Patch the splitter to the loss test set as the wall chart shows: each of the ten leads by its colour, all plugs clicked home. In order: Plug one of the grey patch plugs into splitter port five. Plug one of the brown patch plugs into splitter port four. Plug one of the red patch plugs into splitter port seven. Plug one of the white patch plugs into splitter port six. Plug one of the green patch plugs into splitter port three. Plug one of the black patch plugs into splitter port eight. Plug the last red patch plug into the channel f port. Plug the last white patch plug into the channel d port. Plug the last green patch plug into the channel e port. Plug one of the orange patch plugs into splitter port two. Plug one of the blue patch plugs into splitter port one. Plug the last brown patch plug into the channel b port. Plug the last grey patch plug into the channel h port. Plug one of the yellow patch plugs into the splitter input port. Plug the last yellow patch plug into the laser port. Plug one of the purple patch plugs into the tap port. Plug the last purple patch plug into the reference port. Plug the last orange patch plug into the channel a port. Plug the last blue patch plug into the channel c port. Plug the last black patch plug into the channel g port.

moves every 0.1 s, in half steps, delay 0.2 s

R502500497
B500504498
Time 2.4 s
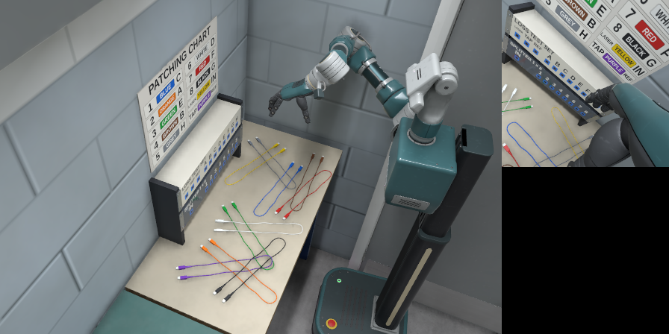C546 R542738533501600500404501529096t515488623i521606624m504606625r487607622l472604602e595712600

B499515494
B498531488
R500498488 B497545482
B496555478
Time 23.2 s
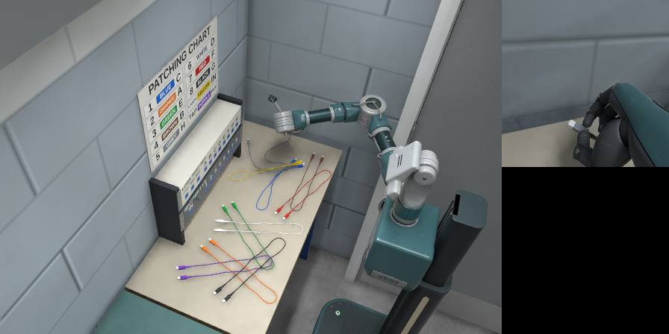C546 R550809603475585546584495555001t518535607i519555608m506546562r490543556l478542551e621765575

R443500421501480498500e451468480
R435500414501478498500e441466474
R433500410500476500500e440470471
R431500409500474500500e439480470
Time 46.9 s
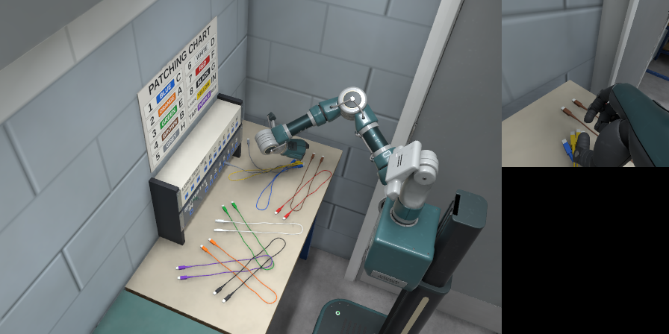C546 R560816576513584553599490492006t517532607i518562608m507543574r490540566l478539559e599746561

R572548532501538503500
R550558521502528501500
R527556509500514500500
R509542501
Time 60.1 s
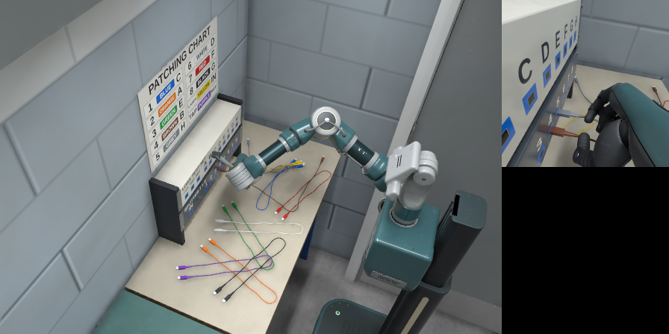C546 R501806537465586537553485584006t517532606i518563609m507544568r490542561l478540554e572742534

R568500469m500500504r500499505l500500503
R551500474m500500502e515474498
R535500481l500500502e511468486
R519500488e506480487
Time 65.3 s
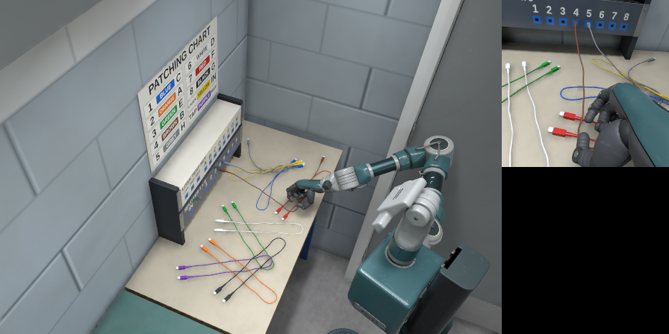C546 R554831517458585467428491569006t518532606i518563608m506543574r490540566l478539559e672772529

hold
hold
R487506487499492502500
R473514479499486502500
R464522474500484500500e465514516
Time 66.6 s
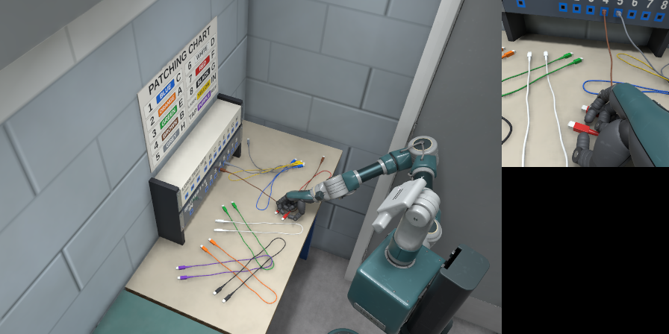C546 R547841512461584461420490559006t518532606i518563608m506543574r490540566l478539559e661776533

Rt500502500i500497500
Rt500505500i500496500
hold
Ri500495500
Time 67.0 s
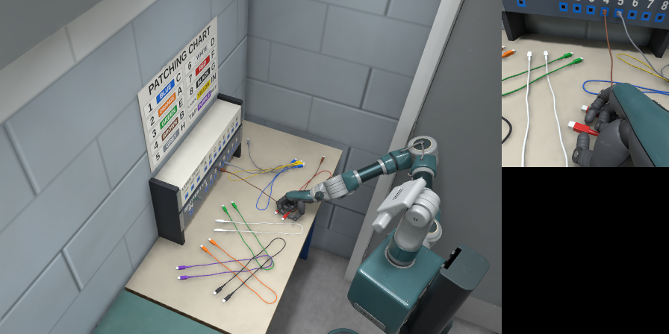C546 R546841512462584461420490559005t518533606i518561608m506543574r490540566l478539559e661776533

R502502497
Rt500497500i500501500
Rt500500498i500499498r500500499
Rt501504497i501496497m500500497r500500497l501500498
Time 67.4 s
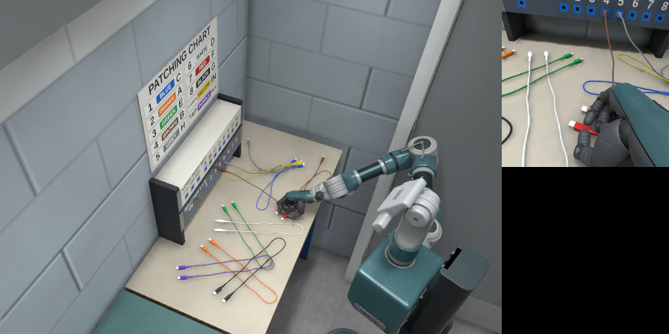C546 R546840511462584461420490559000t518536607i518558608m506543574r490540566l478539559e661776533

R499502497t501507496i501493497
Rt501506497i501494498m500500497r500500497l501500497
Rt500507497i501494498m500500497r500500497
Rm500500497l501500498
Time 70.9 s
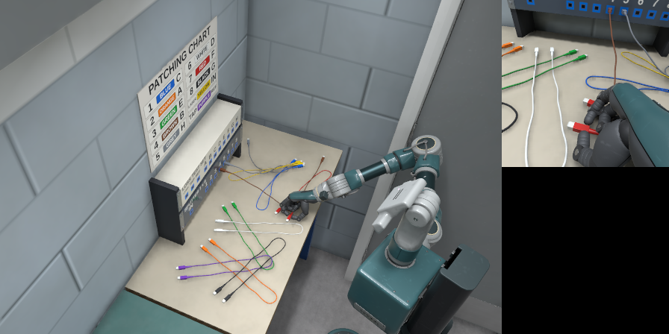C546 R550841511464584459416491554001t518535606i518559608m506543572r490540564l479539558e664774532

Rt500500499i501498498
Rt500504497i501496496m500500497r500500497l500501498
Rt500507496i501494495l501500497
Ri501493497m500500497r500500497l501500497
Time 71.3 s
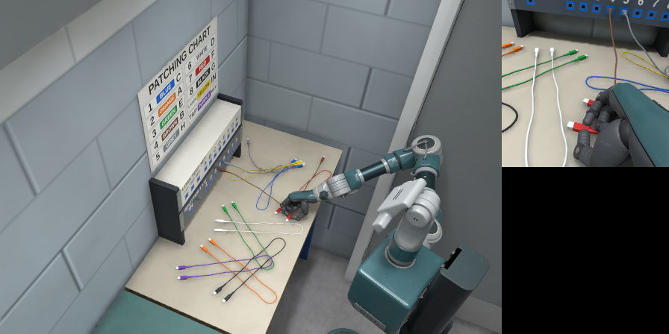C546 R550841511465584459416491554000t518536606i519557607m506544574r490541566l479539559e664774532

Rm500500497r500500497l501500497
Rm500500497
Rm500500497r500500497l500500498
R499500497t500508496i501492496m500500497r500500497l500500498
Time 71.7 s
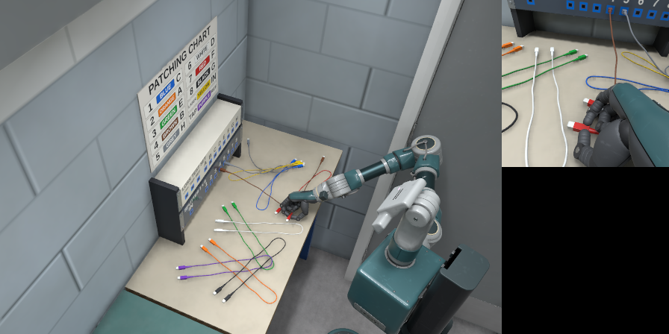C546 R550841511464584459416491554000t518536606i519557608m506544570r490541562l479539556e664774532

R499496497t501512493i502488493m500500497l500500498
R501490498t501513493m500500497r500501497l500501498
R502474497t501511494i502490494m500500497
R500456496t501506497i499494497r500501498l500501498e513492494
R492438505500506500500m500501498r500501499l500501499e515486495
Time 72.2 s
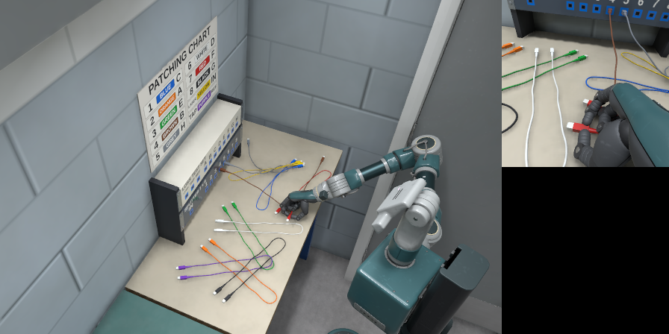C546 R550840511465584459416491554000t518536606i521556608m506544566r490541558l479540553e664774532

R485424517500516500500
R471430532500530500500r500501499l500501499
R460446543500540500500
R455456552500546500500r499501499
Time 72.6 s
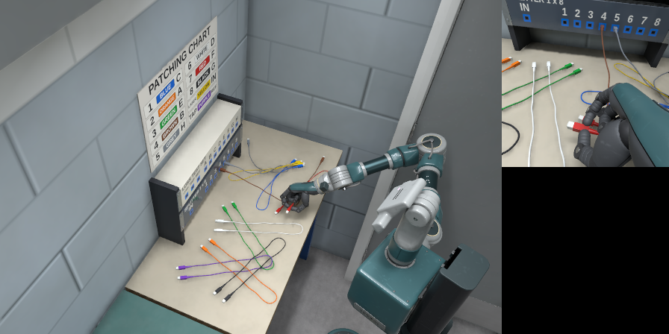C546 R548826514461584462421491561000t518536606i519557608m506545563r490542557l478541551e665770531

R455458552500548500500t501508496i501493496
R456460550500548500500t501509495i501492495e444478511
R456462550502546501500t501511494i501490494e435472507
R456468550502546501500t501512494i502489494
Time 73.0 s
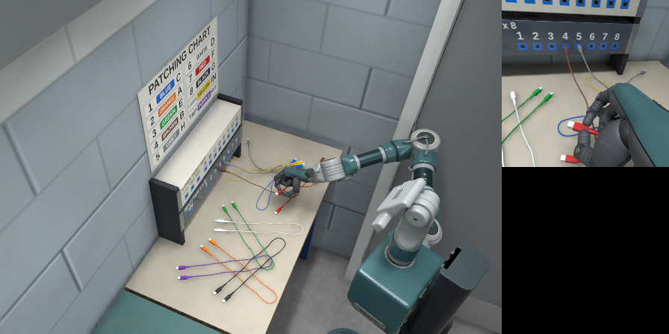C546 R538817525451584476445492583000t518536606i519557608m506545563r490543556l478542550e654766534

R456474550500548500500t502514493i503488493
R456480550501548498500t502514492i503487492
R455484552501548498500
R455492552500546500500
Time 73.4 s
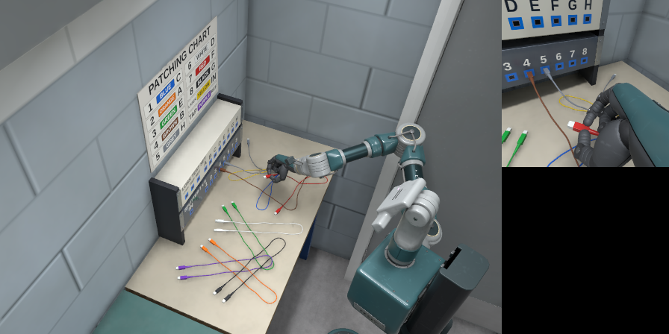C546 R529811536446584492473492596000t518536606i518557608m506545563r489543556l478542550e643763535

R455496552500546500500t502513493i503488493e414488488
R455498552500548500500t502514492i503487492
R454496549500548500500t502513493i503488493
R454506549501542498500t502514492i503487492
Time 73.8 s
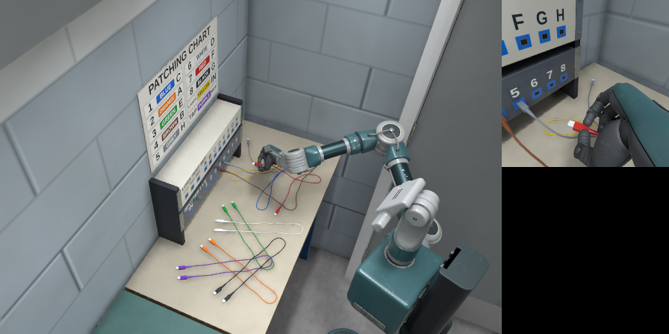C546 R519809550448584512511492599000t518536606i518557608m506545563r489543556l478542550e620759532

R453512551501534498500t501513493i502488493
R462518543500522500500t502514492i503487492
R472518530
R486514515502502501500t502513493i497488492
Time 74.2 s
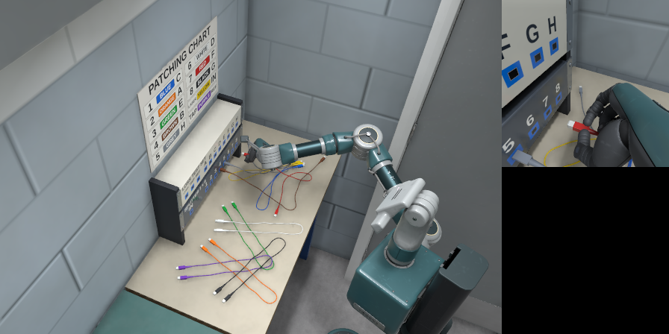C546 R509811562454585526538492592000t518536606i524556608m506545563r489543556l478542550e603762527

Rt503509495i501492494
Rt501506496i501494496
hold
hold
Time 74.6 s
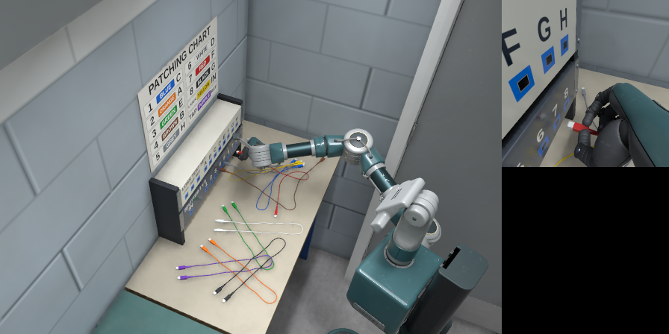C546 R506814565454585527540492591000t518536607i520556608m506545563r489543556l478542550e600764527

hold
hold
R489502503494502499500
R479506508489502498500
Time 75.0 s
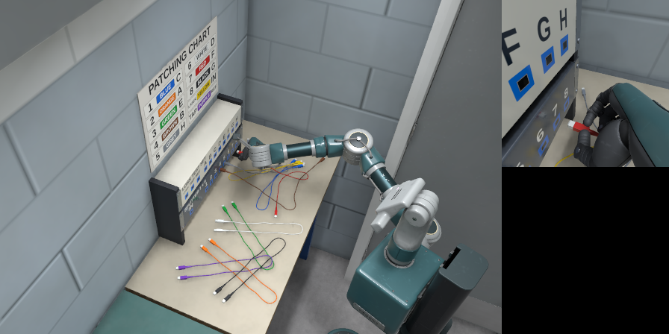C546 R506814565454585528540492591000t518536606i518557608m506545563r489543556l478542550e600764527

R481506505491502499500
hold
hold
hold
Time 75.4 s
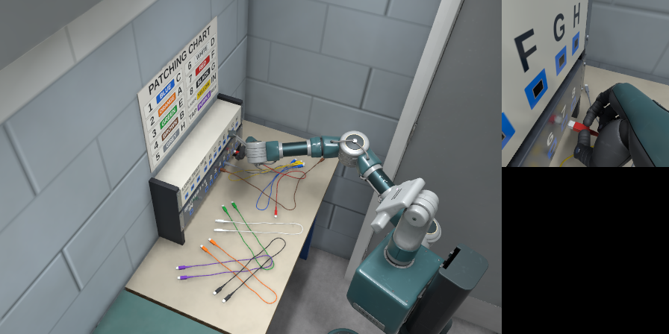C546 R503815567455586523541497591000t518536606i518557608m506545563r489543556l478542550e597765525

hold
hold
R497496498
R495496497
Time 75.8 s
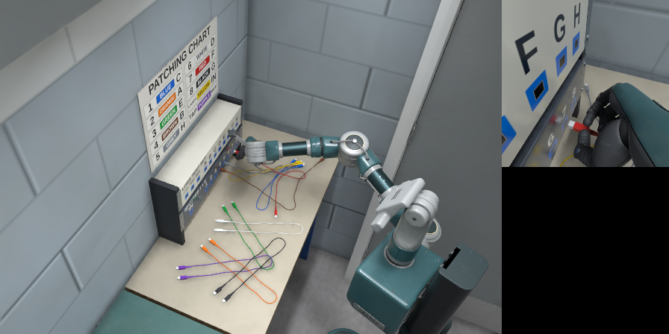C546 R503815567455586523542497591000t518536606i518557608m506545563r489543556l478542550e597765525

R494496499
R496496500
R496498500
R494498499
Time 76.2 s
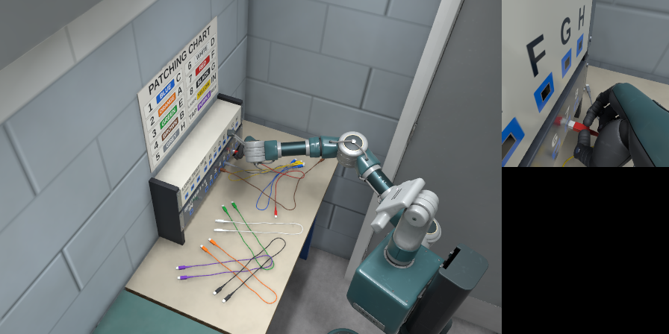C546 R502814567455586523542497591000t518536606i518557608m506545563r489543556l478542550e596765524

hold
Rt501508496i501493496
R498500499t502509496i502492495
Rt502511495i502490494
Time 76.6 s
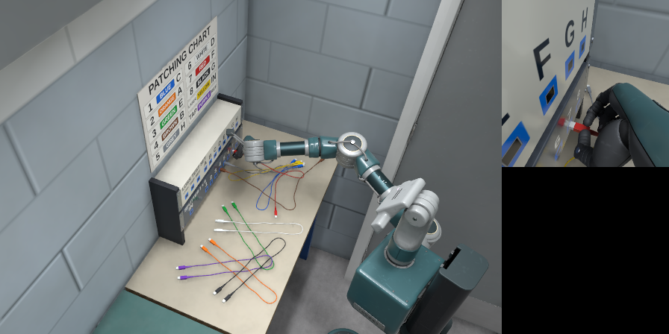C546 R501814567455586523542497591000t518536606i518557608m506545563r489543556l478542550e595765524

Rt502512494i502489493
Rt502513493i502488492
Rt503514492i503487492
Rt503516491i503485491l500500501
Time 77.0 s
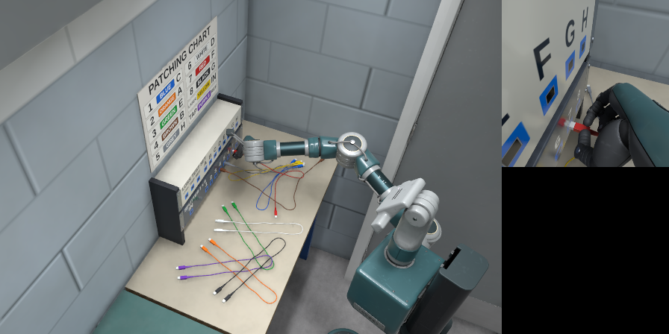C546 R501814567455586523542497591000t518536606i519557608m506545563r489543556l478542550e595765524

R496498495t503520487i502481486
R495498497500502500500t503519488i504482487
R494498499500504500500t504521487i505480486l501500500
R492498498500504500500t504522486i505479485
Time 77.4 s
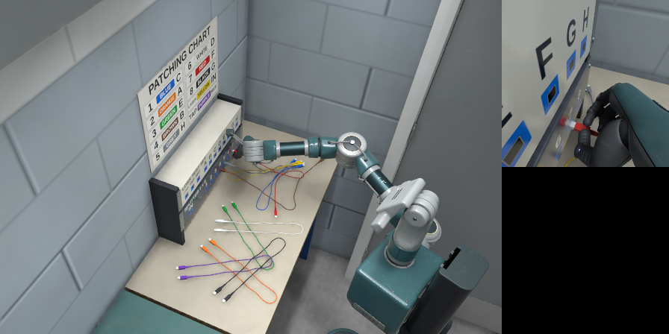C546 R501814567455586524542497591000t518537606i518557608m506545563r489543556l478542551e594765524

R492498498
R491498499500502500500i505479484
R491498499500504500500
R489498498
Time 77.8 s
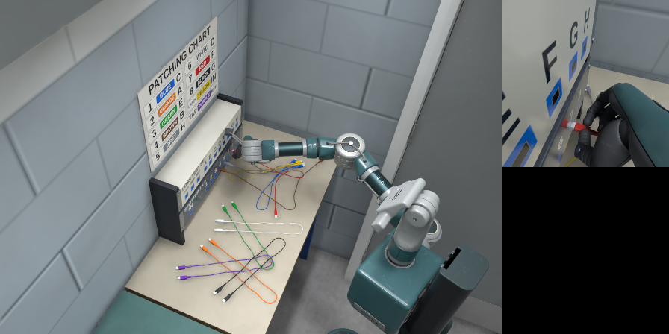C546 R501814568456586525545497590000t517537606i518557609m506545563r489543556l478542551e593766523

R488498497
R487498499
R487500499
R489500498
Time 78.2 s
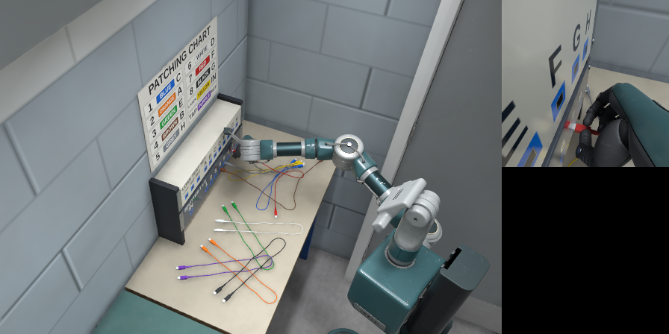C546 R500814568457586525546497589000t516537606i518557609m506545563r489543556l478542551e591766522

hold
hold
R491500495
hold
hold
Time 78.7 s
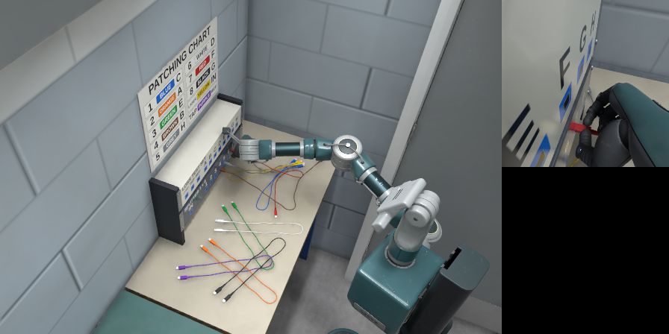C546 R499814568457586525546497589000t516537606i518557609m506545563r489543556l478542551e590766521

hold
R493500496
R495500497
R498498496500500500500
R500498496
hold
R500498496
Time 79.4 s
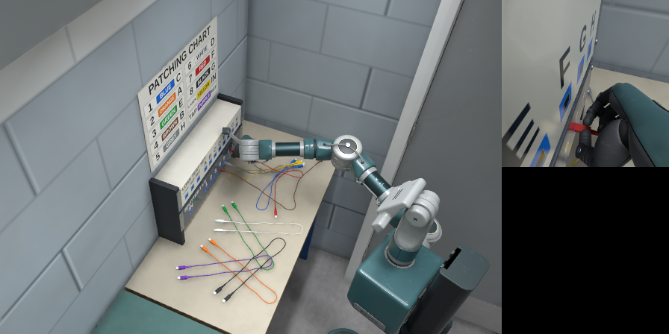C546 R499814568457586525546497589000t516537606i518557609m506545563r489543556l478542551e590766521

hold
hold
R499498495507500497500t503513493i502487492
R499498495513500494500t500501499i500498499
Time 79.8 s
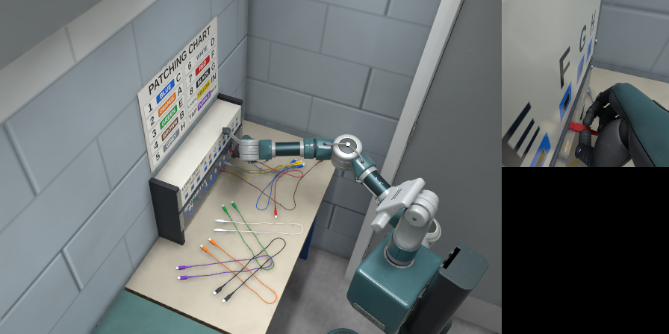C546 R499814568457587525546497589000t517537606i519557609m506545563r489543556l478542551e591766522

R498498496513500494500t499499500i498501500
R498498496510500495500t499497500i496502500
R500500496508500495500t500497500i499503500
R503496495507500497500t500496500i500503500
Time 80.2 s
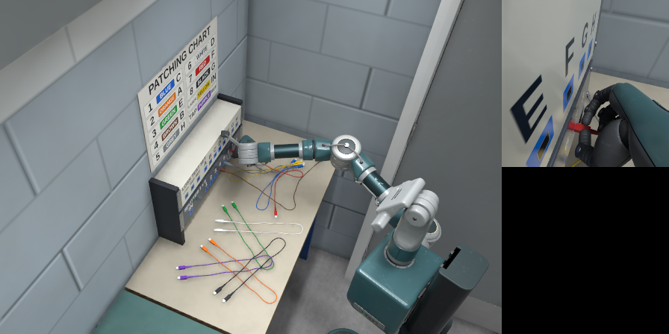C546 R499813568460586531546489588000t517537606i519558609m506545563r489543556l478542551e589766520

R513480489i500504499
R522464478m500500502r500499501l500499501
R521462450500494500500m500499506r500499502
R511474420499488502500t501499500i499500500r500498506l501498505
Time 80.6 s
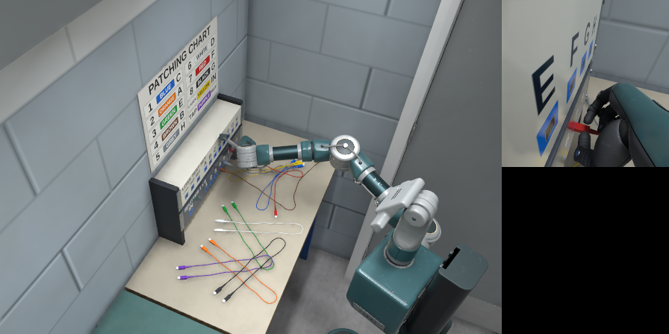C546 R501811567461586535546485588006t517533606i518562608m506545563r489543556l478542551e591763521

R497490400499484502500i500499500m500500506r500499504l501499503
R491502392499482502500i500499500m500500506r501498504l501499506
R487510387497482501500r501498503
R487516387496482502500r500499503l500499504
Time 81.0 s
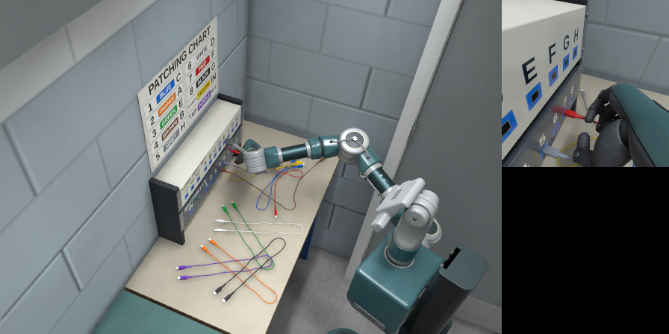C546 R503807553458585531539486591006t517532606i518563608m506544569r490541561l478540555e595759522

R487522390496482502500m500500501r500500502l500500502
R486528391497482501500
R487534394497482501500r500501501
R487538394497482501500r500501501
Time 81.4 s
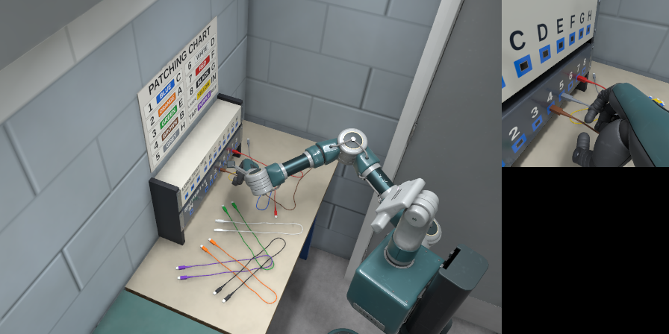C546 R499811526452585523526488596006t517532606i518562608m507544574r490539564l478539559e591759520

R488542397496482502500r500501501
R488546399498482503500r500500501
R490556419499486502500
R493564442498490499500
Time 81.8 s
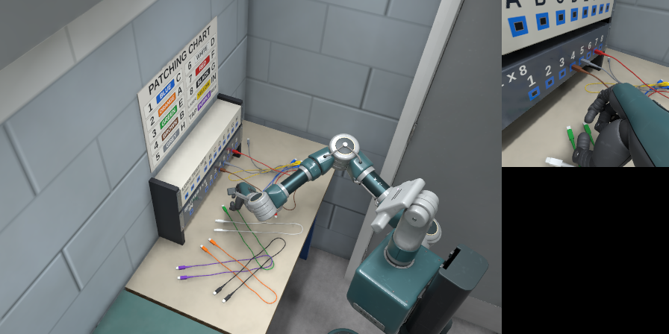C546 R496819504449585515513491599006t517532606i518562608m507544574r490540565l478539560e583763515

R497558470
R499544490
R501524498
hold
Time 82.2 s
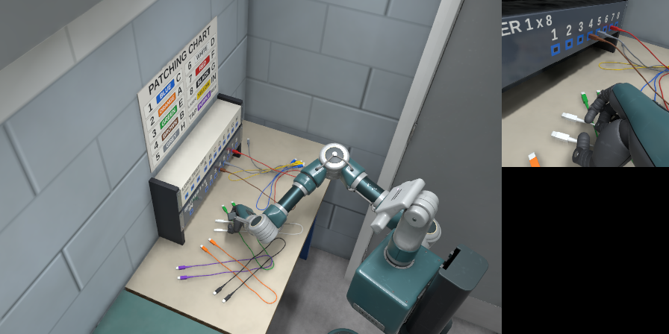C546 R495831494448585511507491599006t517532606i518562608m507544574r490540566l478539560e579769512

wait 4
R501498498
hold
hold
R476512502501490503500
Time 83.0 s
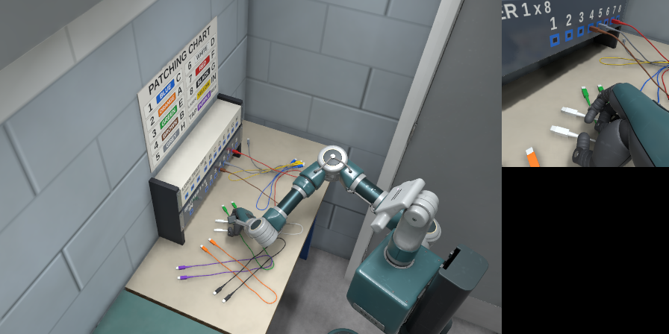C546 R495833494448585511507491599006t517532606i518562608m507544574r490540566l478539560e579770513

R456526504501484505500
R460536504501486503500
R477536500501492503500
R491522499
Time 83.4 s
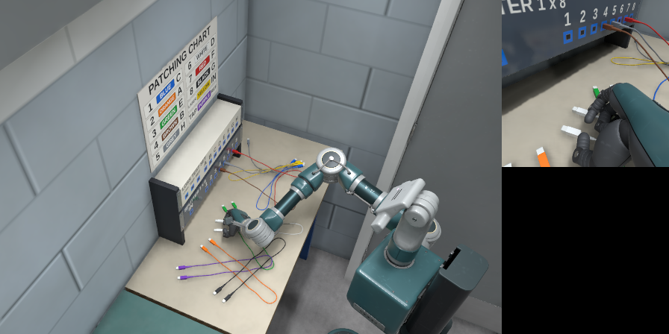C546 R489838495446584507499491600006t517532606i518562608m507544574r490540566l478539560e577773512

R498508499502498501500
R501500498
R501500498
hold
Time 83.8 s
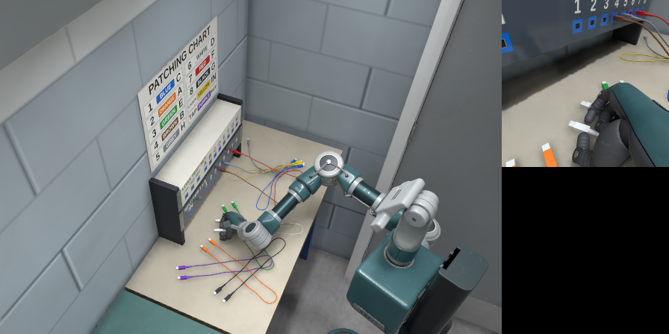C546 R487841495445583506497491600006t518532606i518562608m507544574r490540566l478539560e577775511

Rt500500501
hold
R501502498
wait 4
Rt499504500i500495500
hold
Ri500495500
Rt500502500i501495500
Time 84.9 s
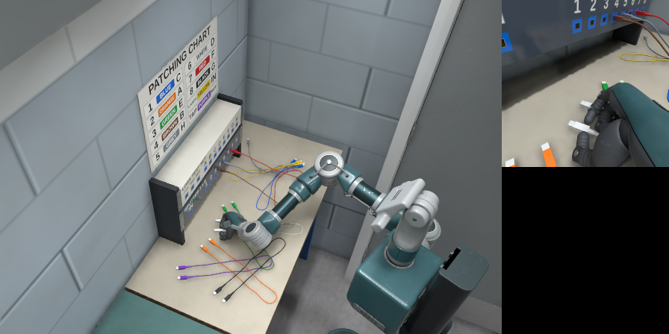C546 R487841495445583506497491600002t518535606i518559608m507544574r490540566l478539560e577775511

Rt500500499i501497498
Rt500504497i501494496m500500497r500501498l501500498
R499500497t500507496i501491495r500500497
R499500497500500500500t500505498i501494498m500500497l501500497
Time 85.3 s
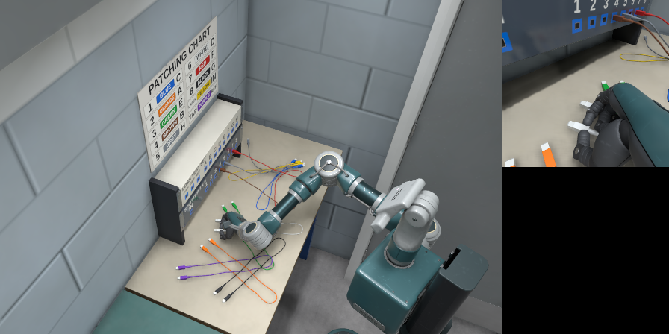C546 R487841495445583506497491600000t518535606i519556608m507544573r490540565l479539559e577775511

Rt500503499i501496499m500500497r500500497
Rm500500497r500500497l500500498
Rm500500497r500500497l500500498
Rm500500497r500500497l500500498
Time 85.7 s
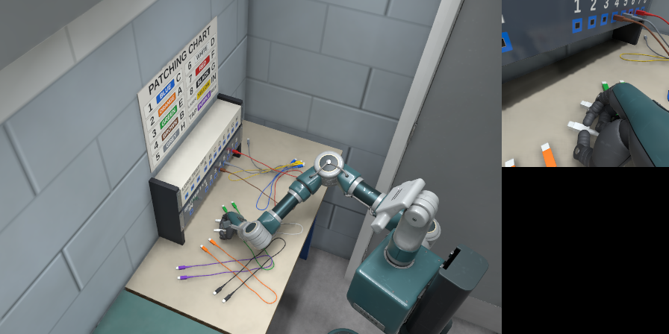C546 R487841495445583506498491600000t518535606i519556608m507544568r491540561l479539556e577775511

Rr500501498l500501498
R501496498t500506498i501494497m500501498l500501498
R501492498t500508496i501491495m500501498r499501499
R499480497t500507497i501492496m500501498r499501498l500501498
R499464497i501493496m500500498
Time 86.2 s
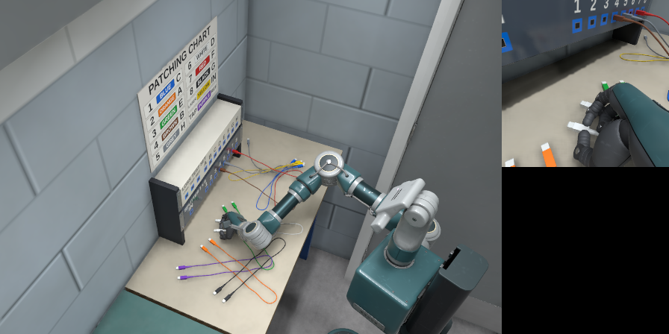C546 R487841495445583506497491600000t518535606i519556608m507544565r491541559l479540553e577775512

R502444504r500501498
R507426516500504500500m500500499r500501499l500501499
R515422537498508499500
R522430560497514498500
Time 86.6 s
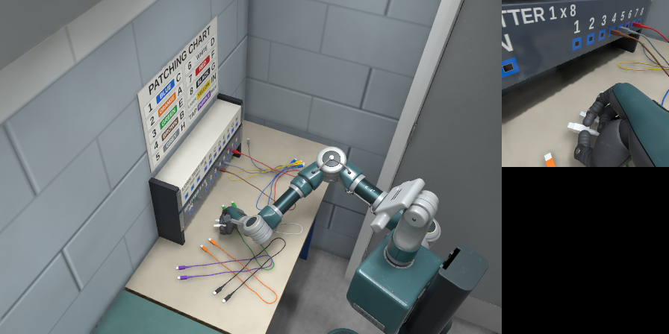C546 R488832496445583506498491600000t517535606i518556608m507545563r490542557l478541552e578771512

R528440578496518500500
R527442582496518500500
R528448585497518498500
R529454588498520499500
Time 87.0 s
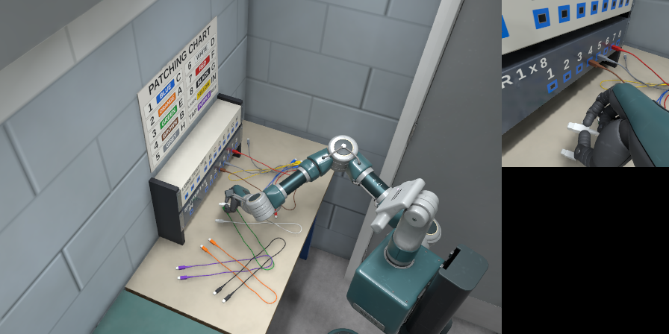C546 R492818510446584510508494599000t517535606i518556608m507545563r490542556l478542551e586762517

R531466591497522501500
R532478594496522500500
R534490595496522500500
R534498595496522500500
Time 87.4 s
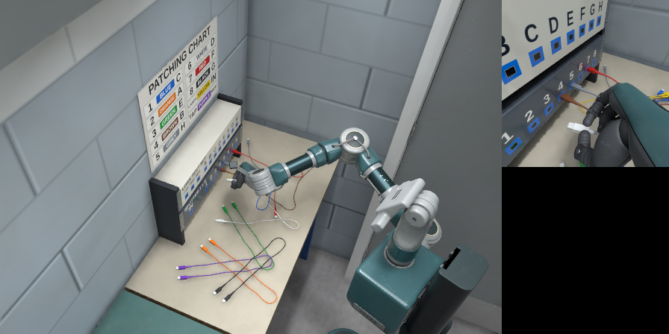C546 R500809532449584516525497597000t517535606i518556608m507545563r490542556l478542551e597759523

R527508591497520501500
R513516583497516501500
R497522559498512499500r500501499
R485524533
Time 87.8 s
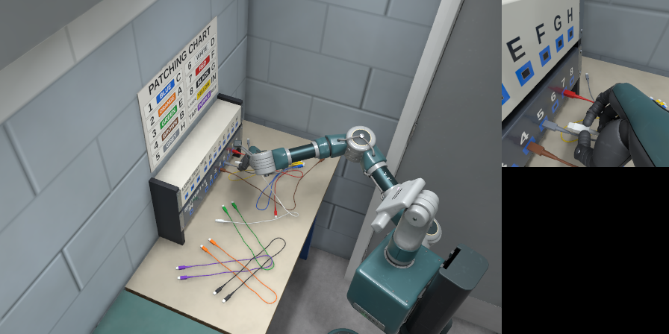C546 R505810550451585520537500593000t517535606i518556608m507545563r490542556l478542551e601760526

R481516512t501508496i502492495
R490506501502500501500t501506497i501493496
hold
hold
